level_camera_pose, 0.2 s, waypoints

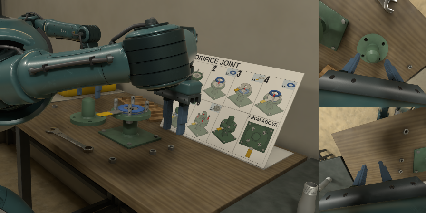R 55 272 775, 0 100 0, -69 1 73, 34. L -233 309 1177, 0 100 0, -90 0 43, 70. Base. Camera 412, 2 28 96, 100 -8 0
R514568444500600500431501573034 L442577544500600500410500543070 B500500500

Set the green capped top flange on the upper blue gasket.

L442583544500600500410500544070
